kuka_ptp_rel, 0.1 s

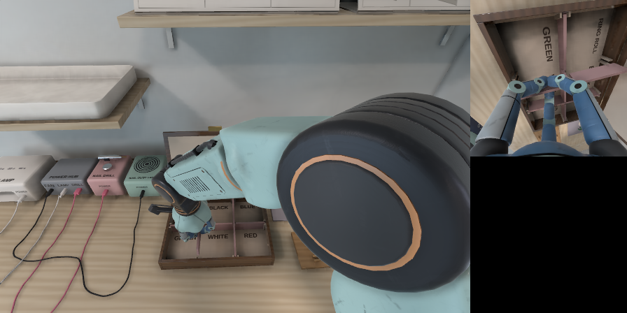R joints -34 19 103 -21 43 91, 429 252 852, 18 -5 -98, 72 -67 17, 0, tips 0 -7 146, 6 1 144, -9 7 146. Torso joints 146. Base. Head -8 39. Camera 68 198 1407, 76 -11 -64, -14 -99 0

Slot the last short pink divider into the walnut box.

PTP_REL {A1 0.17, A2 0.47, A3 -0.55, A4 0.67, A5 0.41, A6 -0.12}
GRIP(12.4)
